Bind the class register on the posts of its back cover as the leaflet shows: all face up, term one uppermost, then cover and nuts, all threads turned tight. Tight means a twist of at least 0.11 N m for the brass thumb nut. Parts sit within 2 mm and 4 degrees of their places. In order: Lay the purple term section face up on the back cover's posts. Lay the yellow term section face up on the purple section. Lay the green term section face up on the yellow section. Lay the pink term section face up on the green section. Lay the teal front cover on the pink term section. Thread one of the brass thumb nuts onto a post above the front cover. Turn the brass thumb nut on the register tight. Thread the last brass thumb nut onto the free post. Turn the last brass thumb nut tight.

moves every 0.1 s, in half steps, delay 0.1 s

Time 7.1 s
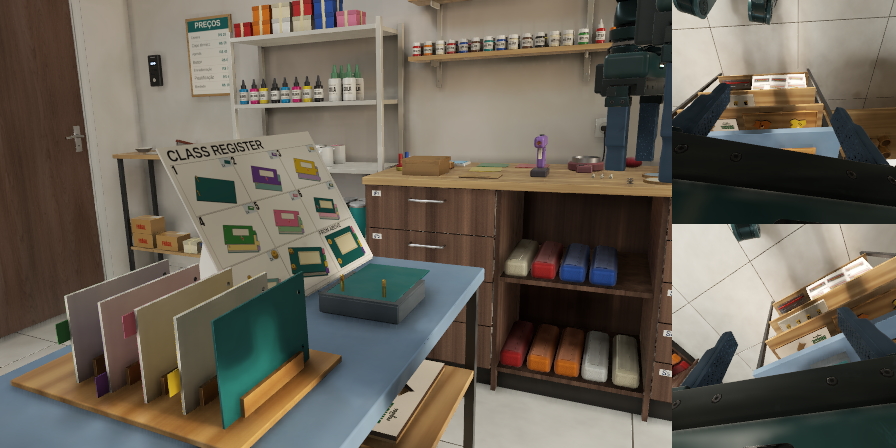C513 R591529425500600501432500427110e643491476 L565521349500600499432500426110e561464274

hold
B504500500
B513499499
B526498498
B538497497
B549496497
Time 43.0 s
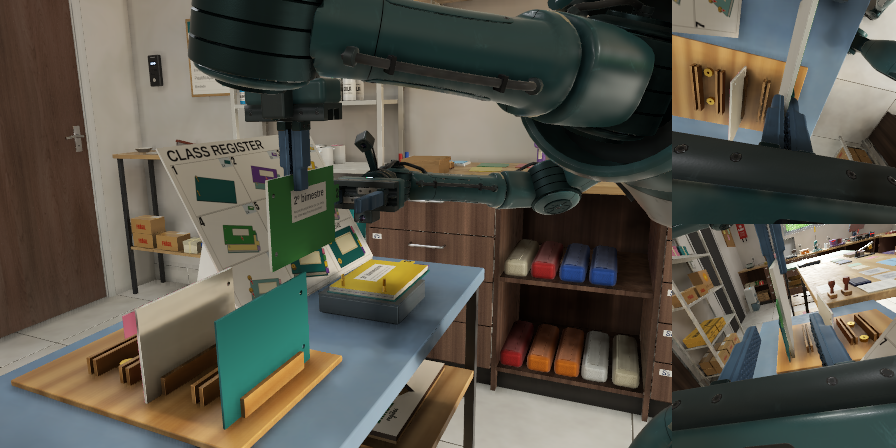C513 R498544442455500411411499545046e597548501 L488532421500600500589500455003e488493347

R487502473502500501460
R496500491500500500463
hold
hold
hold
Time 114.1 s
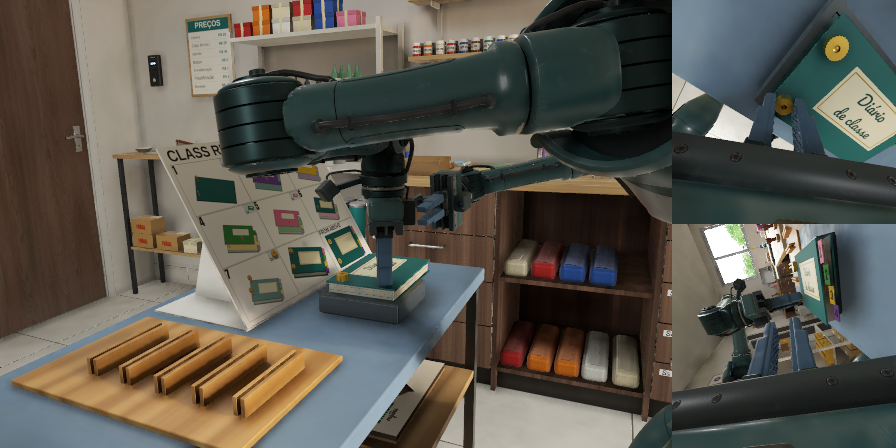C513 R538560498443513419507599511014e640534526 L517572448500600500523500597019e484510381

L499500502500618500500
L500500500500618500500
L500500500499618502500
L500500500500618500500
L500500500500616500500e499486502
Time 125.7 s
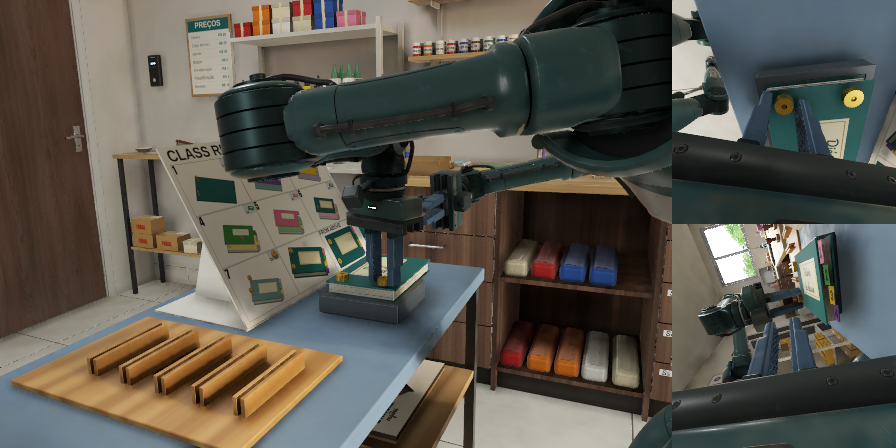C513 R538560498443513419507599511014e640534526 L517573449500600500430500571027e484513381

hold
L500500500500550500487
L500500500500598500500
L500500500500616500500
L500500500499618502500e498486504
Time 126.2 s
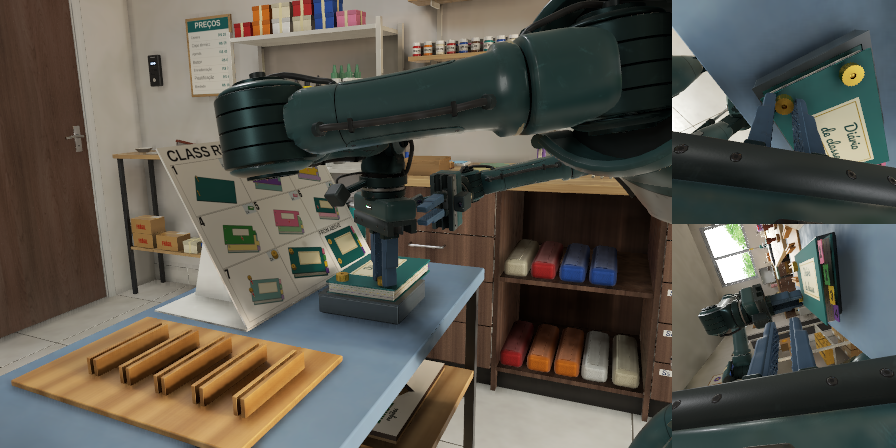C513 R538560498443513419507599511014e640534526 L517573448500600500482500598019e484512381

L499500502499616502500
L499500502500616500494
L500500500500616500500
L500500500500616500500
L500500500500618500500e498486499
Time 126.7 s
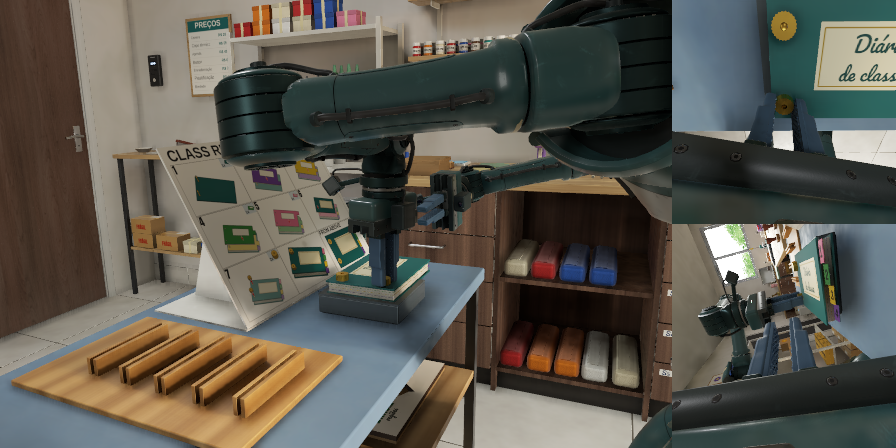C513 R538560498443513419507599511014e640534526 L517573448500600500580500560019e484510382

L500500500500618500500
L500500500500618500500
L500500500500616500500
L500500500500616500500
L500500500499618502500
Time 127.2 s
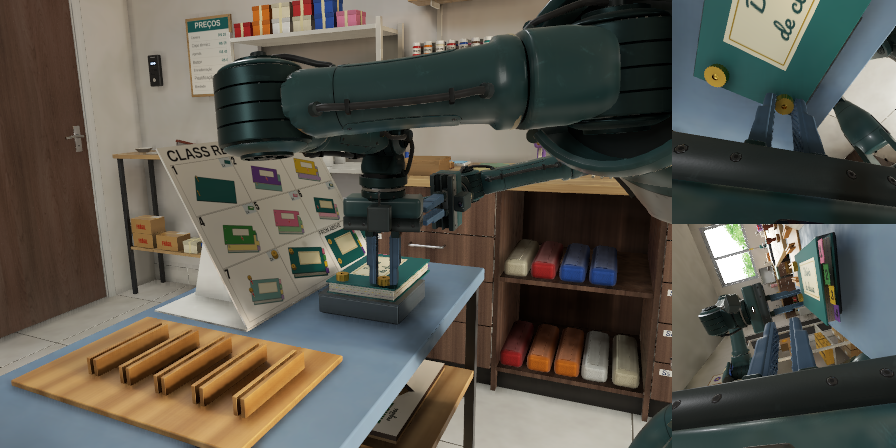C513 R538560498443513419507599511014e640534526 L516573448500600500589500455019e484507382

L500498500499618502500e500488504
L500498500500616500500
L500500500500616500500
L500500500500616500500
L500498500500618500500
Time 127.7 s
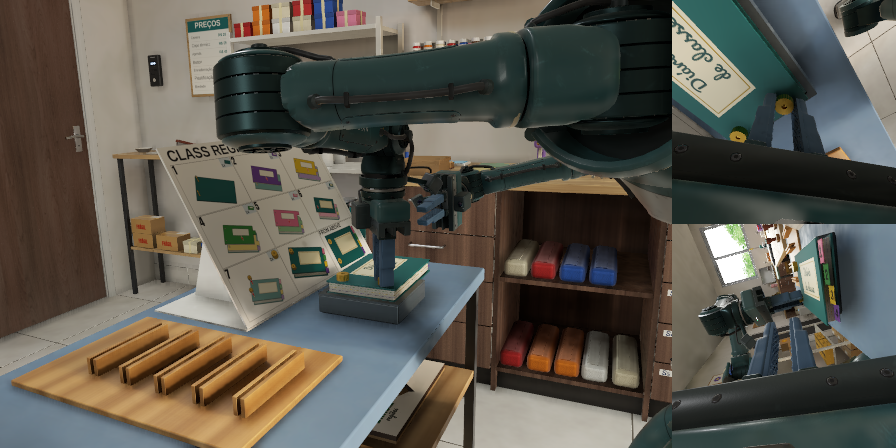C513 R538560498443513419507599511014e640534526 L516573449500600501499501400019e483506382

L500498500499618502500e499486502
L501498498499616502500
L503500499500616500500
L502500501500618500500
L501500498499618502500
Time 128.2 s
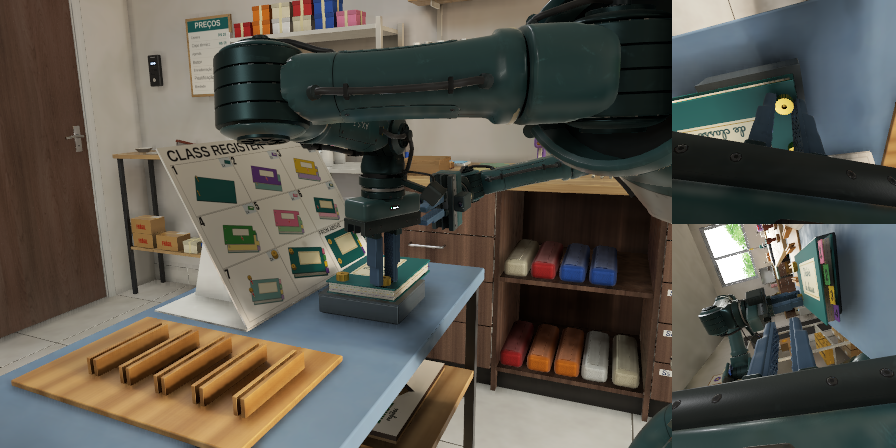C513 R538560498443513419507599511014e640534526 L516573449500600501410501457019e483504382

L501500498499616502500
L501500498497608501500
L500500500497568501500e499488506
L500498500500524500500
hold
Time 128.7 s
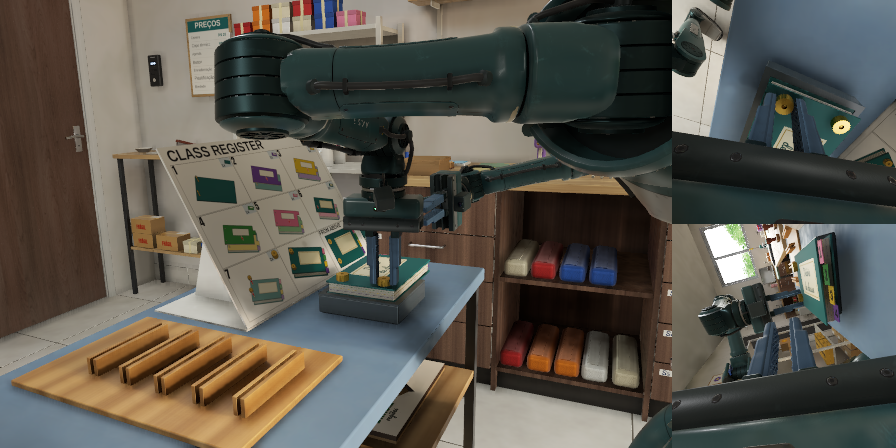C513 R538560498443513419507599511014e640534526 L517573449500600500405500530019e483502383

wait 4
L500498500
hold
hold
L500498500500450500510
L500498500500400500508
L500500500500384500500
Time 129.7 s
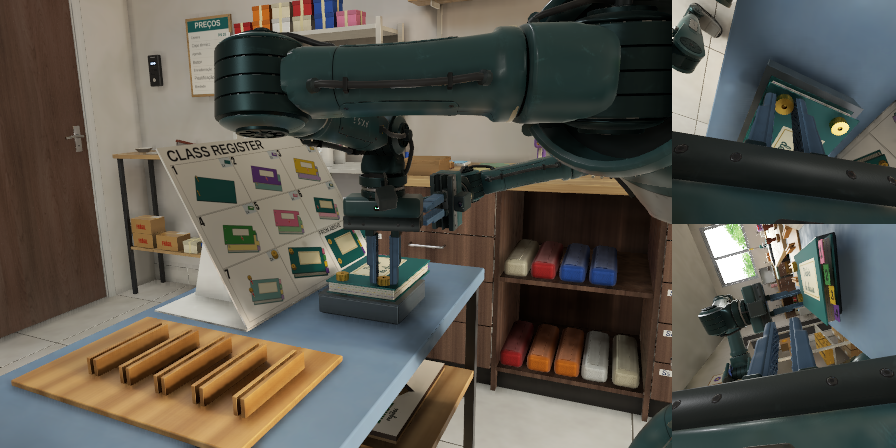C513 R538560498443513419507599511014e640534526 L517572449500600500400500504026e483503383

L500502500501384498500
L500500500501384498500e499500497
L500500500500384500500
L500500500500384500500
L500500500500382500500
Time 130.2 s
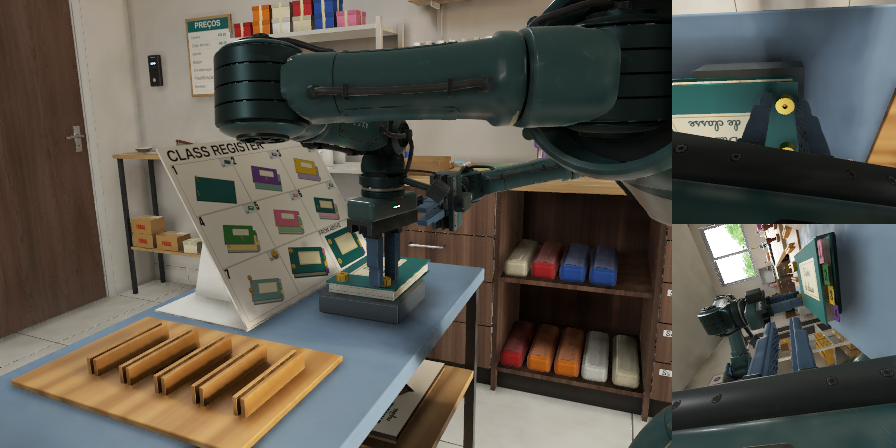C513 R538560498443513419507599511014e640534526 L517572449500600500451500413027e483504382

L500500500500382500500
L500500500501384498500
L500500500501384498500e501504498
L500500500500382500500
L500502500500382500500
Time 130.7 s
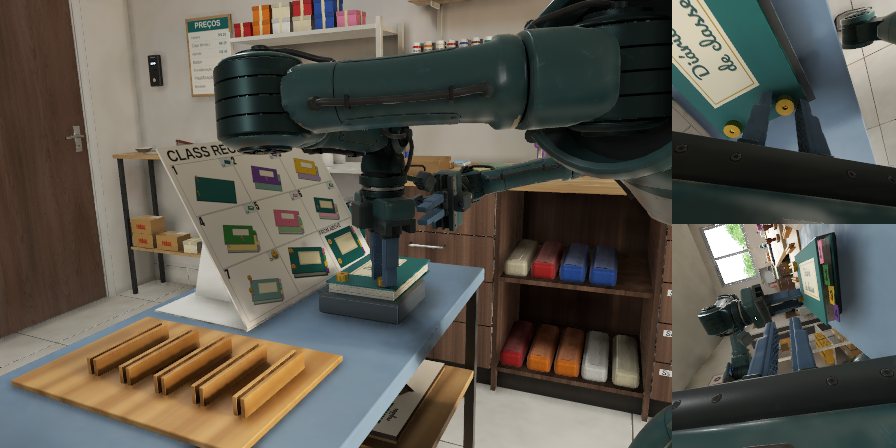C513 R538559498443513419507599511014e640534526 L516572449500600500557500418027e484506382

L500502500500384500500
L500500500502384501500e500502500
L501500498502384501500
L501498498500384500500
L500500500500382500500
